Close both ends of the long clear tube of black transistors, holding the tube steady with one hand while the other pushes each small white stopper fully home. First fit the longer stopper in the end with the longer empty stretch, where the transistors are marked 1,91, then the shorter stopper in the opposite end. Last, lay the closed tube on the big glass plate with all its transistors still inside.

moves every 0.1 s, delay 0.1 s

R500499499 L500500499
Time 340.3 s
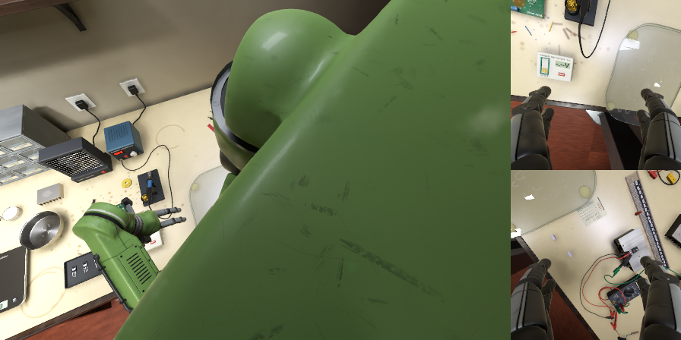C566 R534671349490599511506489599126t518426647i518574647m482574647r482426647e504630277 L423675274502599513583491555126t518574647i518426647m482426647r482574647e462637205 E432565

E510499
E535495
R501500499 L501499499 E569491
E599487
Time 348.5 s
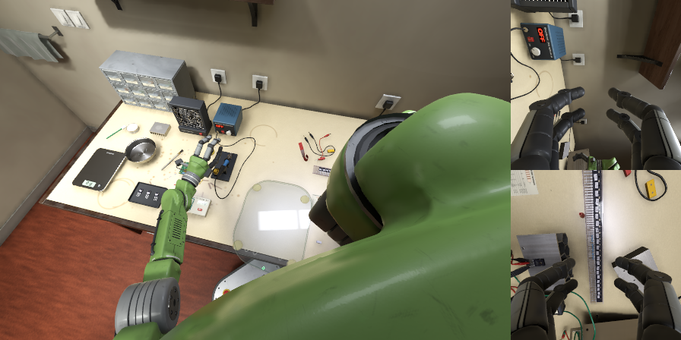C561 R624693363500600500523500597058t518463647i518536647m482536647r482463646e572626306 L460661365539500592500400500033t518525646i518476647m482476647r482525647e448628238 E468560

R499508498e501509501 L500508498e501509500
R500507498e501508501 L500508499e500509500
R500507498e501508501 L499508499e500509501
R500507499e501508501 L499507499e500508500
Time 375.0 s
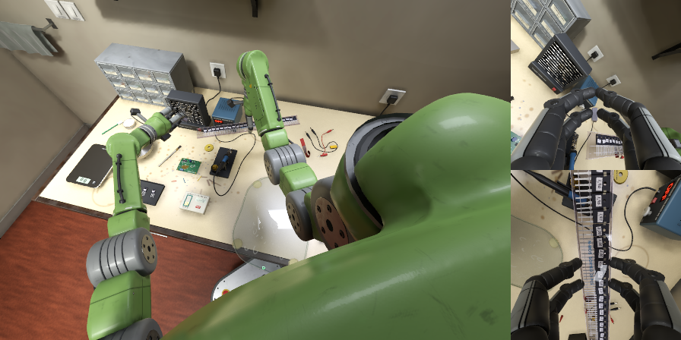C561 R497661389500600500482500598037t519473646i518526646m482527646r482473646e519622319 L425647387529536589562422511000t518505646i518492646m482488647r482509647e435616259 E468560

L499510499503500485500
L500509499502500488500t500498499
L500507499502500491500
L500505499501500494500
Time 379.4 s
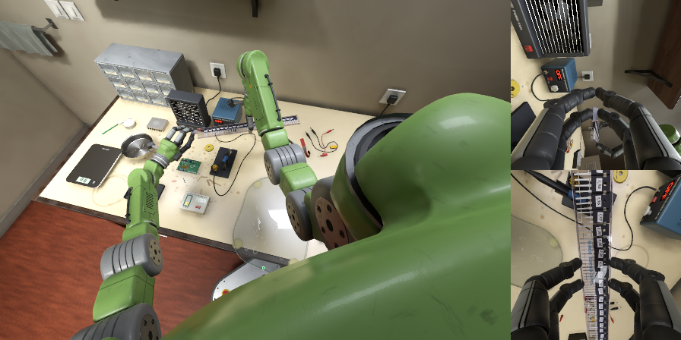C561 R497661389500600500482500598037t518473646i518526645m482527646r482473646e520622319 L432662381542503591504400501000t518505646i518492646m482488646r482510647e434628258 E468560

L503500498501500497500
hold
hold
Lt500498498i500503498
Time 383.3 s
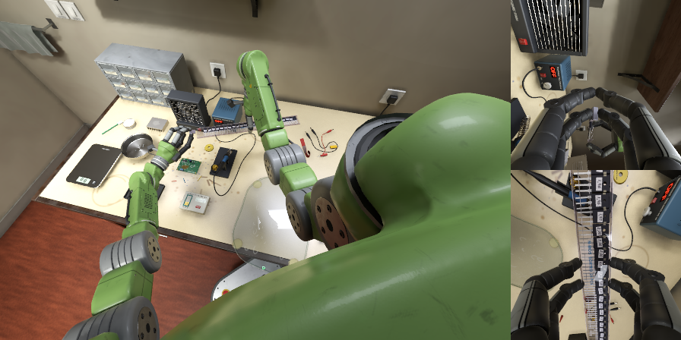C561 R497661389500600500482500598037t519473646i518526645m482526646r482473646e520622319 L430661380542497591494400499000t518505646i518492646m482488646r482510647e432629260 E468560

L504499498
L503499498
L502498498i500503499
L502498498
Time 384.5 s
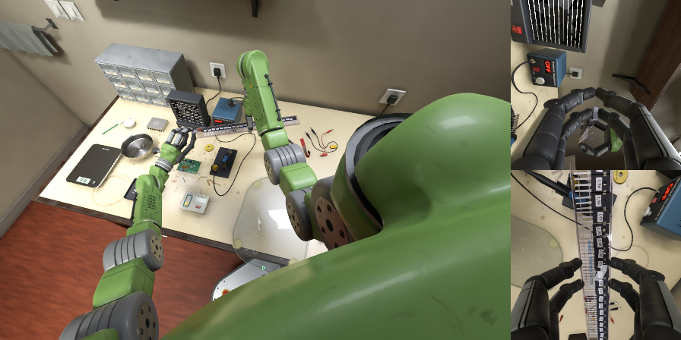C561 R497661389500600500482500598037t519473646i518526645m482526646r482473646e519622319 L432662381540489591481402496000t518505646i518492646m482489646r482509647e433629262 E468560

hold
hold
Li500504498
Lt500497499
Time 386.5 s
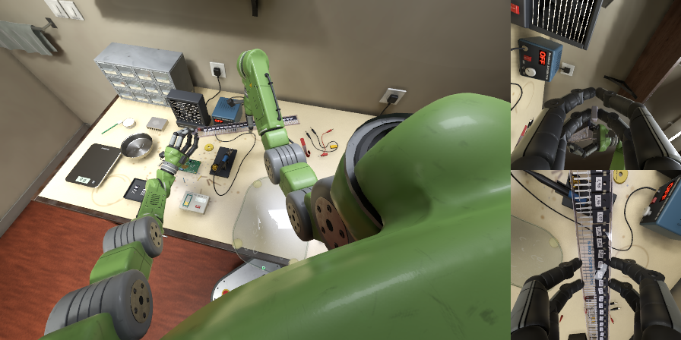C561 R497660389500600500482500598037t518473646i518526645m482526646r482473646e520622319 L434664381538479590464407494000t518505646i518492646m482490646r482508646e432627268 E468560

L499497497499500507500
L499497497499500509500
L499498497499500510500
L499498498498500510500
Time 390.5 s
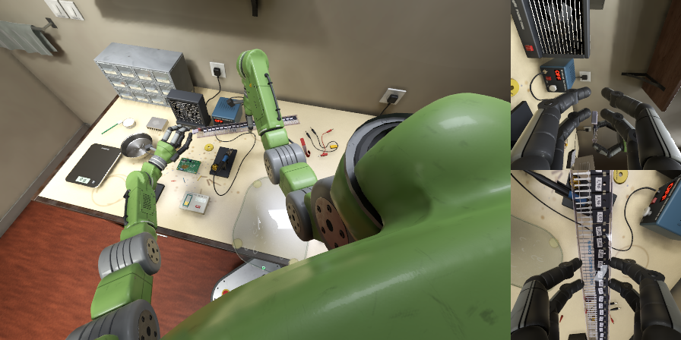C561 R497660389500600500482500598037t518473646i518526645m482526646r482473646e519622319 L429662380542500591500400500012t518514647i518486647m482486647r482514647e432628259 E468560

Lt500494500i500506500m500506500r500495500
Lt500495500i500506500m500506500r500495500
Lt500495500i500505500m500505500r500494500
Lt500495498i500507497m500507497r500493497
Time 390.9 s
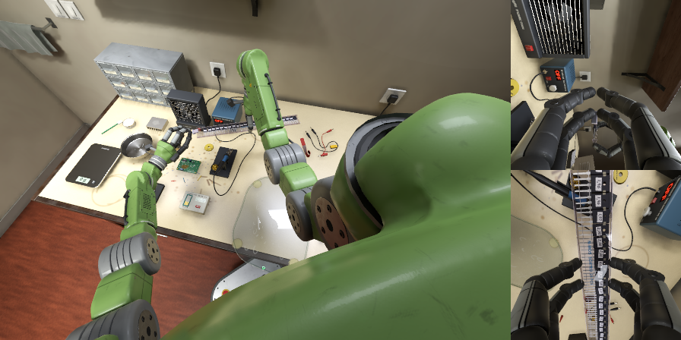C561 R497660389500600500482500598037t518473646i518526645m482526646r482473646e519622319 L429662380542500591500400500000t518508647i518492647m482493647r482509647e432628259 E468560

L501498499t500482491i500525486m500525486r500475486
L503498499t500477486i500532479m500532479r500469480
L505499499t500484492i500523488m500523488r500478488
L506499499t500492496i500512494m500511494r500489494
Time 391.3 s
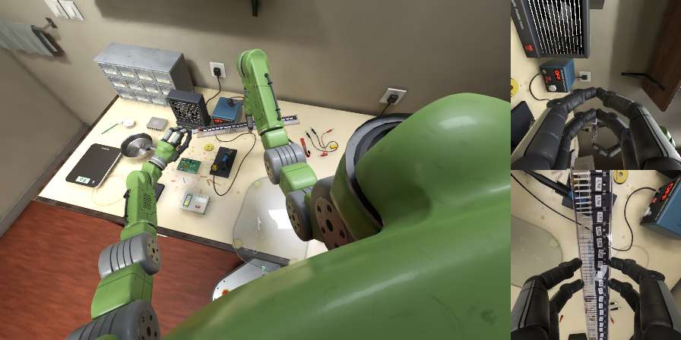C561 R497660389500600500482500598037t518473646i518526645m482526646r482473646e520622319 L430662380542500591500400500000t518505646i518495646m482496646r482506646e433628259 E468560

L506499499t500498499i500504498m500504498r500497498
L505499499m500503498
L505499499t500498498i500504498
L504499499r500496498
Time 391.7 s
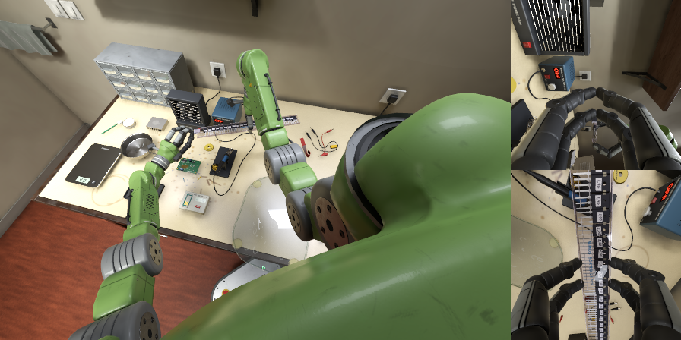C561 R497660389500600500482500598037t518473646i518526645m482526646r482473646e519622319 L432662381542500591500400500000t518506647i518494647m482495646r482507646e434629259 E468560

L504499499
L505499499
L505499499
hold
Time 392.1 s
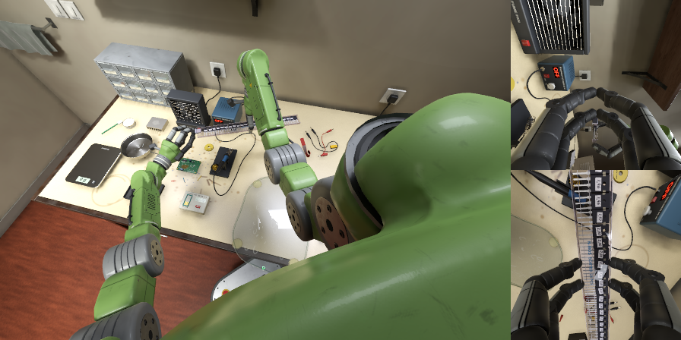C561 R497660389500600500482500598037t518473646i518526645m482526646r482473646e520622319 L433662381541500591500400500000t518506646i518494646m482495646r482507646e434629258 E468560

Lm500503499r500496498
Lt500498499
hold
L504499499
R496498497 Lm500502499r500497499
R495498497 L505499499
R494498497 L506499499i500503498
R494498497 L507499499
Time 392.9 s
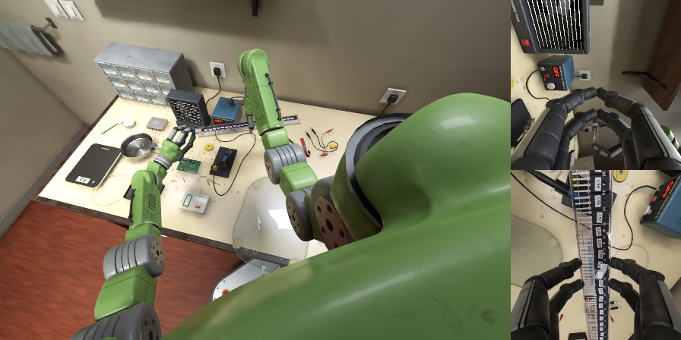C561 R497660389501600500482500598037t518473646i518526645m482526646r482473646e520622319 L433662381541500591500400500000t518507646i518494646m482495645r482508646e434629258 E468560

R493498497 L508499499
L509500500
R492498496t500537481i500452471m500451470r500550469 L510500500r500496498
R491498496
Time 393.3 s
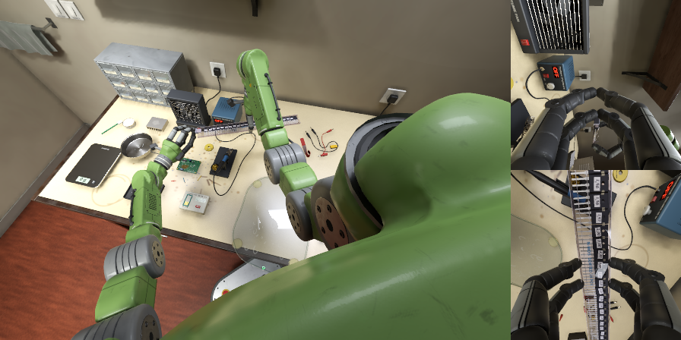C561 R497660389501600500482500598037t518473646i518526645m482526646r482473646e519622319 L434661381541500591500400500000t518507646i518494646m482497644r482509646e435629258 E468560

L511500499m500500501
R490498496 Lm500499501
hold
R492497496 L510499500
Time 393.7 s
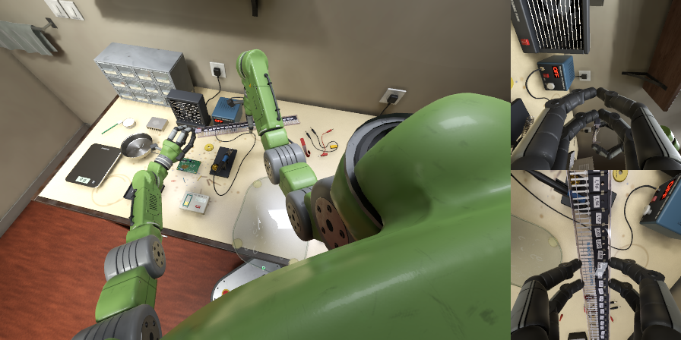C561 R497661389501600500482500598037t517473645i518526645m482527646r482473646e519622319 L434662381540500591500400500000t518507646i518494646m482498642r482510646e435630258 E468560

R494497496 L508499500r500495498
R496498497 L505500499
R498498497 L502500498
R498498498 L501500498
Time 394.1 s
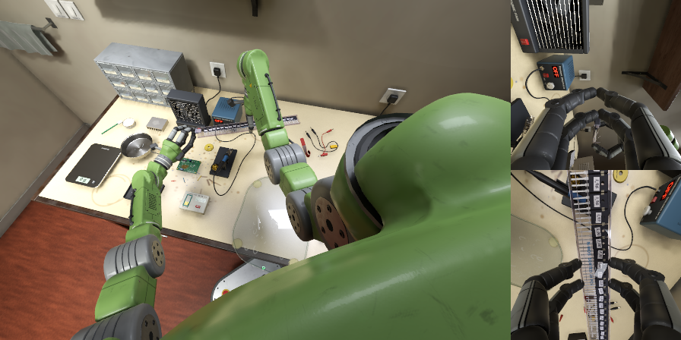C561 R497660389500600500482500598037t518473645i518526645m482527646r482473646e520622319 L434662381541500591500400500000t518507646i518494646m482497643r482510646e435629258 E468560

R498498498
hold
hold
hold
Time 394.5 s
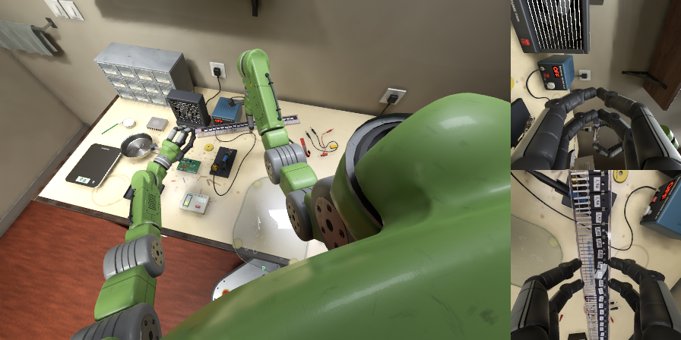C561 R497660389500600500482500598037t518473645i518526645m482526646r482473646e520622319 L433662381541500591500400500000t518507646i518494646m482496644r482509646e434629258 E468560

Li500504499
hold
hold
hold
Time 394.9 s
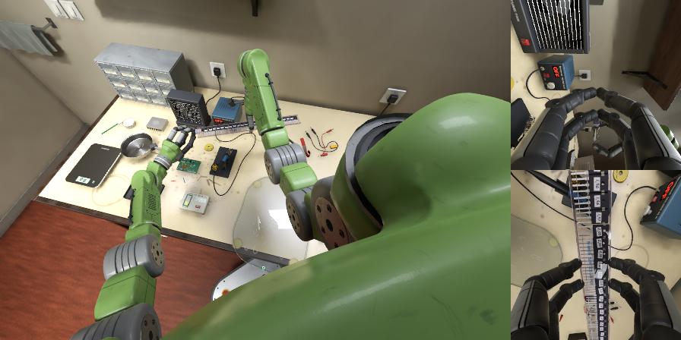C561 R497660389500600500482500598037t518473645i518526645m482526646r482473646e520622319 L433662381541500591500400500000t518507646i518494646m482496644r482509646e434629258 E468560

hold
hold
hold
hold
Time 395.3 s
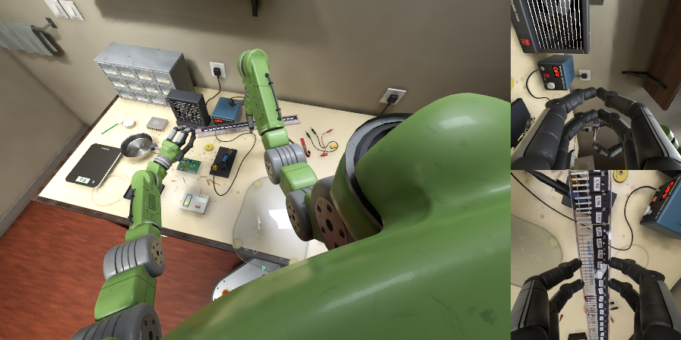C561 R497660389500600500482500598037t518473645i518526645m482526646r482473646e520622319 L433662381541500591500400500000t518507646i518494646m482496644r482509646e434629258 E468560

hold
hold
hold
hold
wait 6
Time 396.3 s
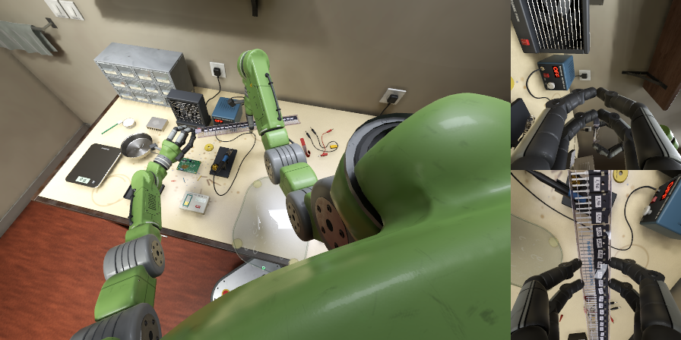C561 R497660389500600500482500598037t518473645i518526645m482526646r482473646e520622319 L433662381541500591500400500000t518507646i518494646m482496644r482509646e434629258 E468560

hold
hold
hold
hold
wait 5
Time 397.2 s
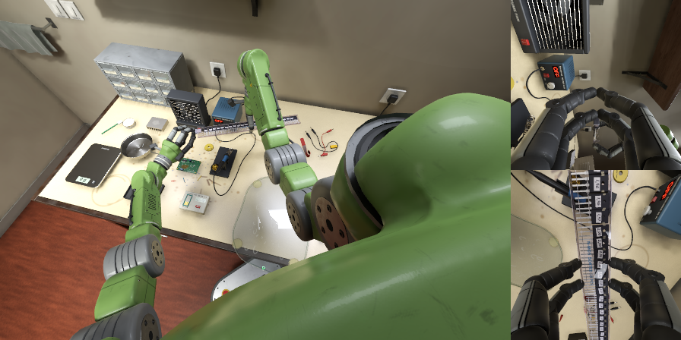C561 R497660389500600500482500598037t518473645i518526645m482526646r482473646e520622319 L433662381541500591500400500000t518507646i518494646m482496644r482509646e434629258 E468560

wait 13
Li500503499
hold
hold
hold
hold
hold
hold
hold
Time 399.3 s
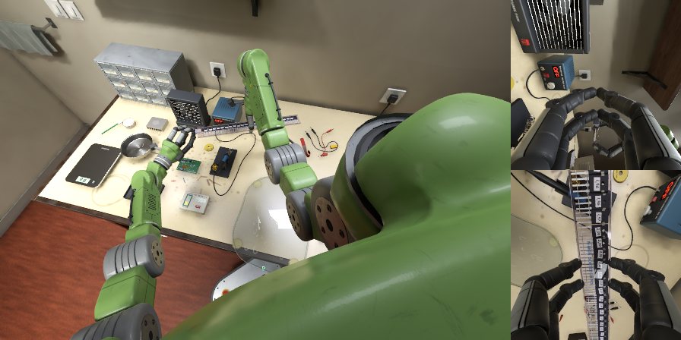C561 R497660389500600500482500598037t518473645i518526645m482526646r482473646e520622319 L433662381541500591500400500000t518507646i518494646m482496644r482509646e434629258 E468560

Lm500501501
hold
hold
hold
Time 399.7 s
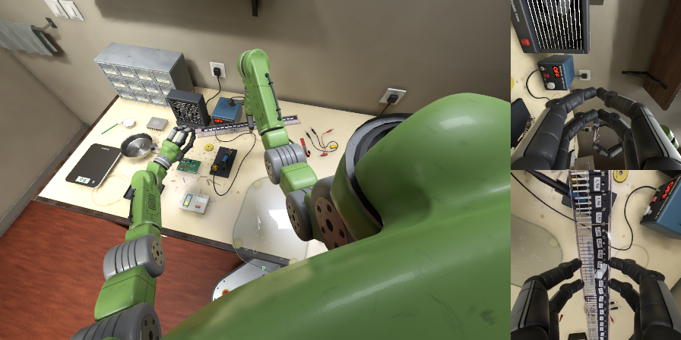C561 R497660389500600500482500598037t518473645i518526645m482526646r482473646e520622319 L433662381541500591500400500000t518507646i518494646m482496644r482509646e434629258 E468560

hold
hold
hold
hold
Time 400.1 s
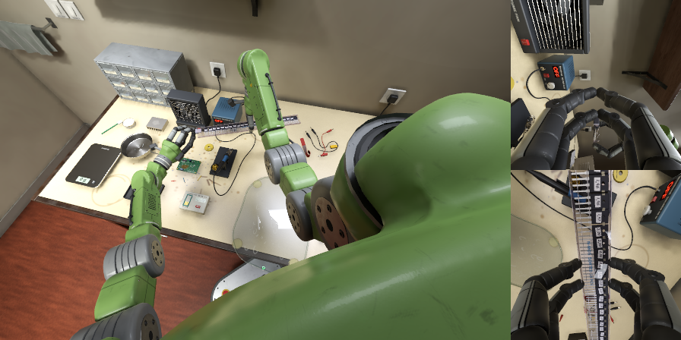C561 R497660389500600500482500598037t518473645i518526645m482526646r482473646e520622319 L433662381541500591500400500000t518507646i518494646m482496644r482509646e434629258 E468560

hold
Li500504498
hold
hold
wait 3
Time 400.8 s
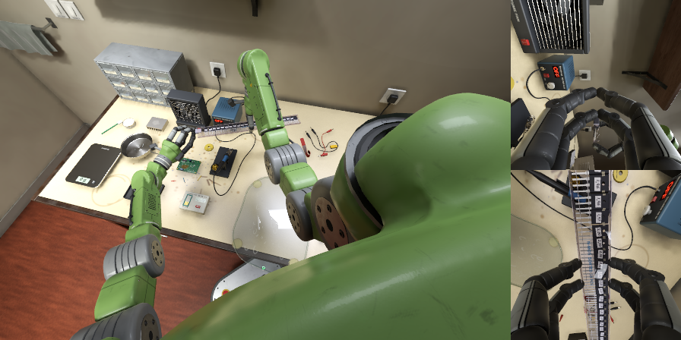C561 R497660389500600500482500598037t518473645i518526645m482526646r482473646e520622319 L433662381541500591500400500000t518507646i518494646m482496644r482509646e434629258 E468560

Li500503499m500501500
Lm500501500
Lm500501500
Lm500499500
Lm500499500
Lm500500501
Lm500501501
R497498497 L504499499
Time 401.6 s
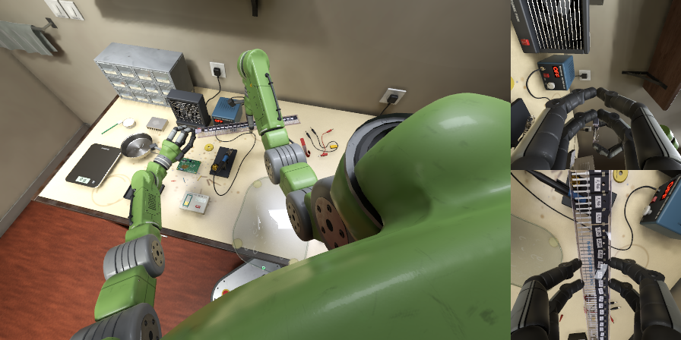C561 R497660389500600500482500598037t518473645i518526645m482526646r482473646e520622319 L433662381541500591500400500000t518507646i518494646m482496644r482509646e434629258 E468560

R495498497 L505499499m500501500
R494498497 L506499499
R493498497 L508499500
R493498497 L509500500m500500501
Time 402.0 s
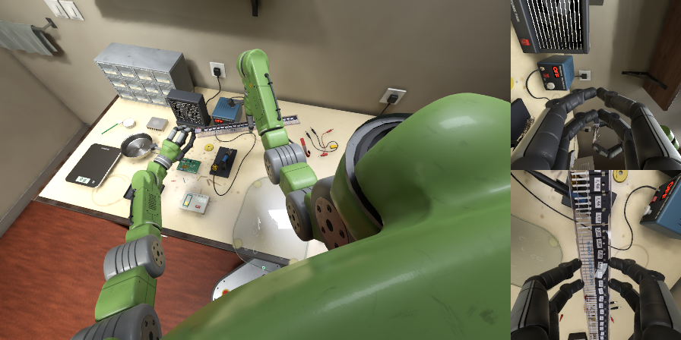C561 R497660389501600500482500598037t518473645i518526645m482527646r482473646e520622319 L433661381541500591500400500000t518507646i518494646m482497644r482509646e435629258 E468560

R491498496 L510500500m500499501
R490498496 L511500499
R489498496 L513499500
R488497496 L514500500r500496499
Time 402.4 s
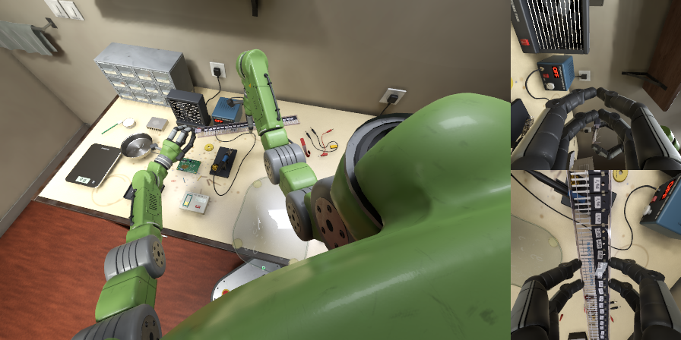C561 R497661389501600500482500598037t517473645i518526645m482527646r482473646e519622319 L434661381540500591500400500000t518507646i518494646m482497643r482510646e435630258 E468560

R487497495 L515500500
L515500500
hold
R490497496 L512500500
R493497496 L509500499m500497503
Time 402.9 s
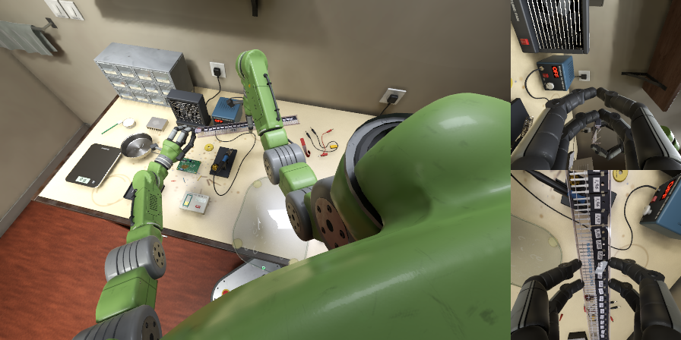C561 R497661389501600500482500598037t517472645i518525645m482527646r482473646e519622319 L434661381540500592499400500000t518507646i518494646m482498642r482510646e435630258 E468560

R496497497 L505500499
R498498497 L502500499r500496498
R498498498e499497501 L501500499
R498498498e499497501
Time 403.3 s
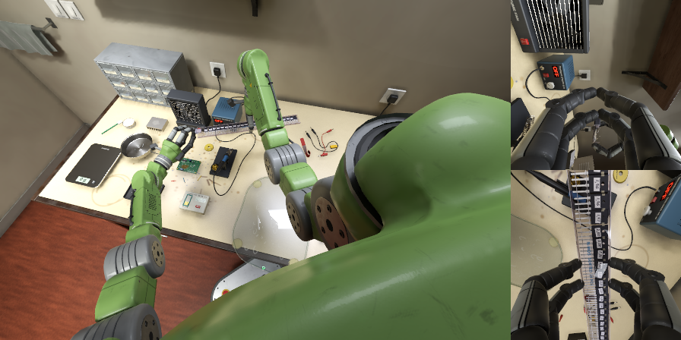C561 R497660389500600500482500598037t518473645i518526645m482527646r482473646e520622319 L434661381541500591500400500000t518507646i518494646m482497643r482510646e435629258 E468560

Re499498501
hold
hold
L494496494501501502500
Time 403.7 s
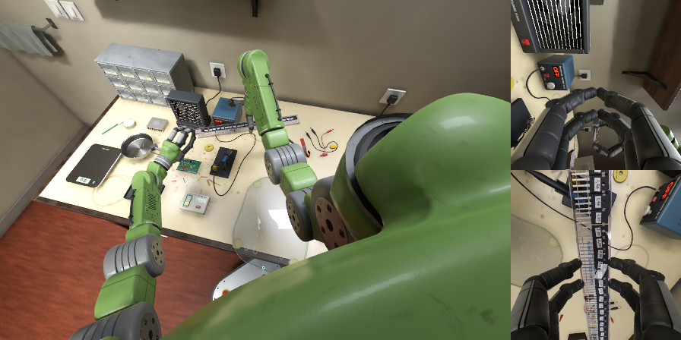C561 R497661389500600500482500598037t518473645i518526645m482526646r482473646e520622319 L433662381541500591500400500000t518507646i518494646m482496644r482509646e434629259 E468560

L487493490501501505500
L488493488501502512500m500501500r500497499
L497495489502504518500r500497499
L502496489503506521500
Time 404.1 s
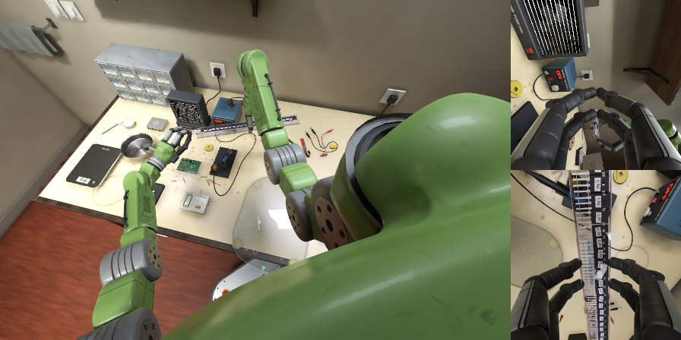C561 R497661389500600500482500598037t518473645i518526645m482526646r482473646e520622319 L430661377543504590512401499000t518507646i518494646m482495645r482508645e434630256 E468560

L504496490503506522500
L504497490503505523500r500497499
L504497490503505523500m500502499
L504496490503506522500
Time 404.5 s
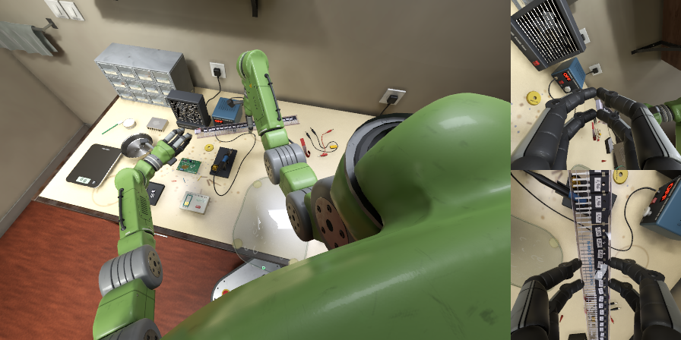C561 R497661389500600500482500598037t518473645i518526645m482526646r482473646e519622319 L431660374547516587543410493000t518507646i518494646m482494645r482508645e434630252 E468560

L504496490503506522500r500497499
L504496490503506522500
L505497490502505523500m500503499
L505497490502505523500r500496499
